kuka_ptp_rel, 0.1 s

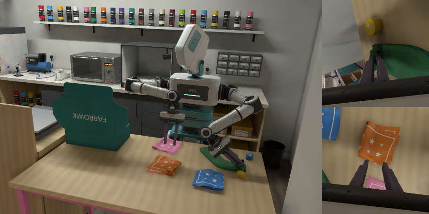R joints 102 21 -95 95 -91 84 74, 499 -52 112, 21 0 -98, 1 -100 0, 41. L joints 96 26 -122 95 -106 109 69, 459 335 27, 0 80 -61, 0 -61 -80, 8. Torso joints 328. Base. Camera 1767 224 747, -92 -24 -32, -27 96 4

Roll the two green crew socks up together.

L: PTP_REL {A1 0.25, A2 0.20, A3 0.04, A4 0.15, A5 0.04, A6 0.09, A7 -0.19}
L: GRIP(24.6)
